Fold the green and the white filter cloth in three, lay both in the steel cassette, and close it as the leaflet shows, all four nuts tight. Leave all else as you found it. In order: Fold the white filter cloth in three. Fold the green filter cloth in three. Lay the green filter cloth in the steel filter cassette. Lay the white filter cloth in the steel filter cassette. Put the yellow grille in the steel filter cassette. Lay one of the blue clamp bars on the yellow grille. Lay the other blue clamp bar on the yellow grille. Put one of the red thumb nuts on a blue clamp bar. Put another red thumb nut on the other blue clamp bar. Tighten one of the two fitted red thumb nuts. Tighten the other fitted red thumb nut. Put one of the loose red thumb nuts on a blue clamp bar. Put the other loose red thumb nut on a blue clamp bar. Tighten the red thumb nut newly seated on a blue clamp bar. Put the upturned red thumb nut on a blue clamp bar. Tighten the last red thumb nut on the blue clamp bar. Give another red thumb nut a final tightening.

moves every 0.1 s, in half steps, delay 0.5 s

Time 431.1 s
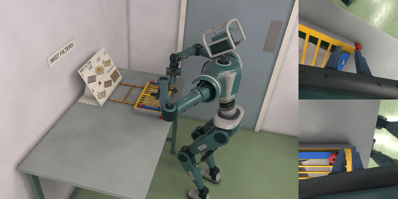C534 R550778703499600499600501495016e600730760 L526778623500600499504499400033e531727548

L500500500499442502500
L500500500500486500483
L500500500500536500500
L500500500500572500500
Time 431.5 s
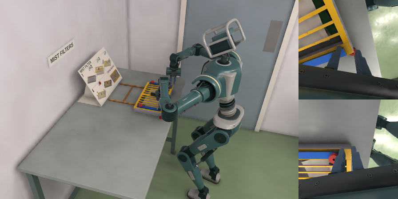C534 R550778703499600499600501495016e600730760 L526778623500600500570500429033e531728548

L500500500501590498500
L500500500501588498500
L500500500500556500500
L500500500500522500500
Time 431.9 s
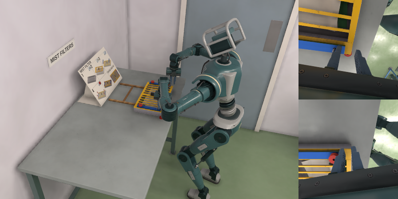C534 R550778703499600499600501495016e601729760 L526778623500600500594500465029e531727548

hold
L500500500500500500500
R500500500500508500500 L500500500500506500500
R500500500500544500500 L500500500500542500500
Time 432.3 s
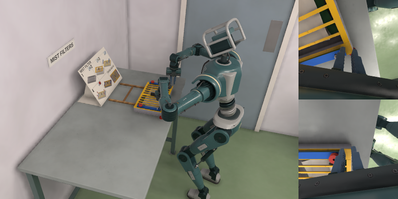C534 R550778703499600499600501495016e601729760 L526778623500600500560500420016e531727548

R500500500500576500500 L500500500500580500500
R500500500500560500500 L500500500501600498500
R500500500500516500517 L500500500501596498500
R500500500500462500500 L500500500500562500500
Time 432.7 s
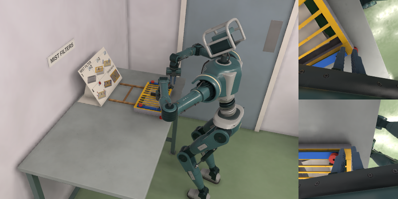C534 R550778703499600499600501495016e601729760 L526778623500600500552500414016e531727548

R500500500500424500500
R500500500500404500500
R499500497500398500500
R500500496500396500500
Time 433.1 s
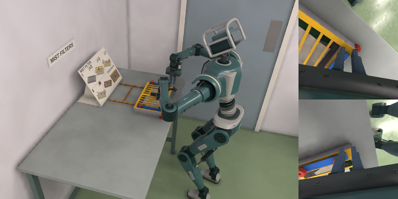C534 R550778703500600500591500459016e600730760 L526778623500600500507500400016e531727548

R501500498500396500500
R500500500500398500500
R497500497500398500500
R498500499501398498500
